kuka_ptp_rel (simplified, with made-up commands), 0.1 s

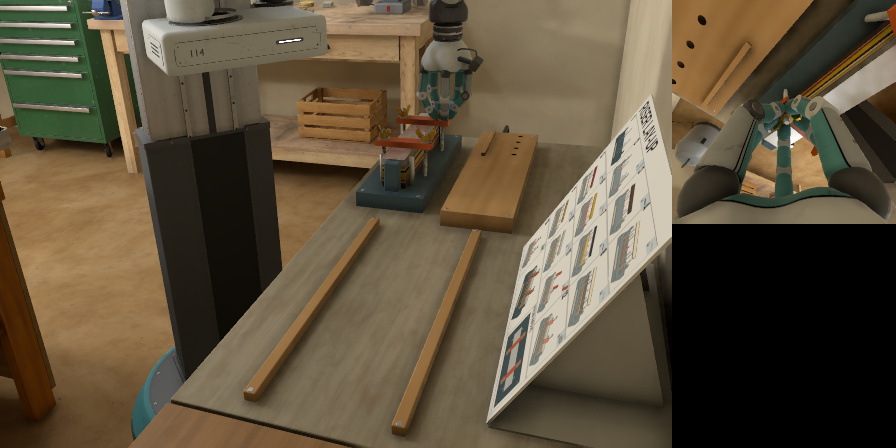R joints -66 35 114 0 31 -150, 255 436 87, 0 -1 -100, -81 -59 1, 17, tips 0 -12 147, 14 -5 147, 12 16 147, -11 15 147, -14 -5 148. Torso joints 815. Camera 1382 -328 491, -82 37 -44, 43 90 -5

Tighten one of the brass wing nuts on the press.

GRIP(13.7)
SET_thumb({thumb_x 0.0, thumb_y 1.8, thumb_z -0.4})
SET_index({index_x -1.7, index_y 0.6, index_z -0.3})
SET_little({little_x 1.8, little_y 0.8, little_z -0.2})
